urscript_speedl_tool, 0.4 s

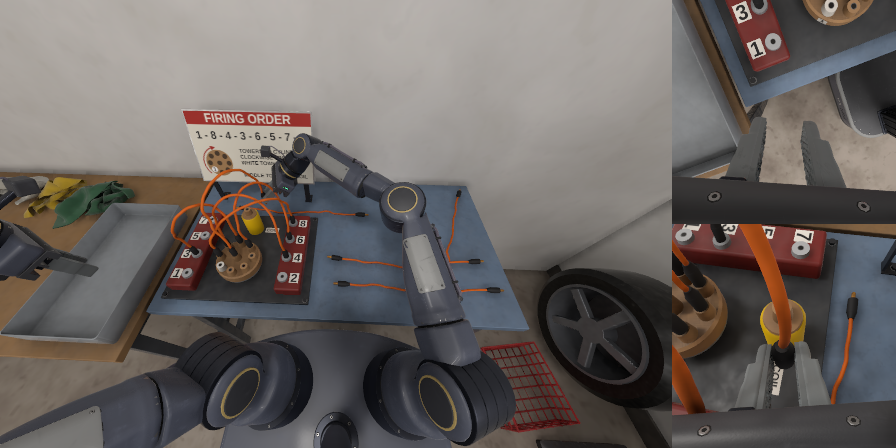R -229 531 516, -68 72 -13, -21 -2 98, 17. L -485 389 195, 9 98 18, 88 0 -47, 28. Base. Head 3 53. Camera 701, 0 80 60, 100 0 0

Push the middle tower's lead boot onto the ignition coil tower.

speedl(in_tool([0.088, 0.000, 0.094, 0.00, 0.00, 0.00]), a=5) # right
rq_move(254) # right
speedl(in_tool([0.000, 0.000, 0.000, 0.00, 0.00, 0.00]), a=5) # left
rq_move(190) # left
set_base([0.000, 0.000, 0.000])
set_head([0.00, 0.00])
